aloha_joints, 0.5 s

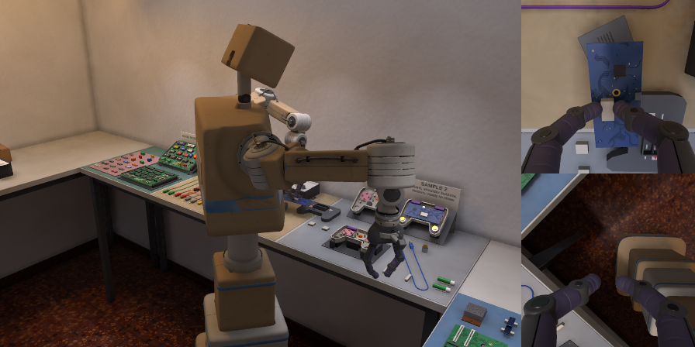R joints 109 49 -117 123 -73 3 -17, 323 -314 142, 0 0 -100, -100 2 0, 15, tips 0 -16 146, 0 16 147. L joints 89 65 -107 127 -76 -12 14, 270 367 75, 0 0 -100, 73 68 0, 10, tips 0 13 146, 0 -14 147. Torso joints 584. Base. Camera -173 -1243 793, 17 92 -35, 98 -19 0
[1.545, 1.131, -1.861, 2.219, -1.319, -0.206, 0.244, 0.08, 0.000, 0.013, 0.146, 0.000, -0.014, 0.147, 1.909, 0.856, -2.035, 2.150, -1.278, 0.058, -0.297, 0.12, 0.000, -0.016, 0.146, 0.000, 0.016, 0.147, 0.584, 0.000, 0.000, 0.000]

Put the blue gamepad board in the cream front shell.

[1.649, 0.583, -1.962, 2.006, -1.222, -0.099, 0.560, 0.00, 0.000, 0.009, 0.145, 0.000, -0.008, 0.145, 1.918, 0.859, -2.032, 2.156, -1.283, 0.067, -0.294, 0.12, 0.000, -0.016, 0.145, 0.000, 0.016, 0.146, 0.580, 0.000, 0.000, 0.000]
